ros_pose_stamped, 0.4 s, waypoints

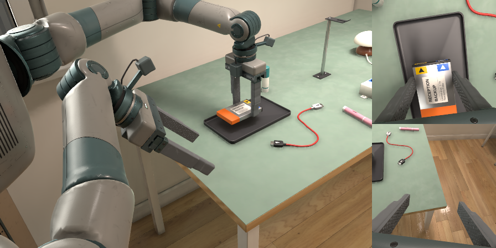R 486 181 184, 58 39 -72, 56 -83 0, 100. L 498 585 48, 1 1 -100, 80 -60 0, 74. Camera 685 -316 606, -34 76 -55, 93 34 -10
right_pose: {position: {x: 0.4861, y: 0.1812, z: 0.1839}, orientation: {x: -0.888, y: -0.270, z: -0.357, w: 0.109}}
right_gripper: {position: 0.1002}
left_pose: {position: {x: 0.4985, y: 0.5853, z: 0.0479}, orientation: {x: -0.894, y: -0.449, z: -0.007, w: 0.005}}
left_gripper: {position: 0.0743}

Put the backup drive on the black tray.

left_pose: {position: {x: 0.5010, y: 0.5844, z: 0.0417}, orientation: {x: -0.894, y: -0.449, z: -0.006, w: 0.004}}
left_gripper: {position: 0.0644}
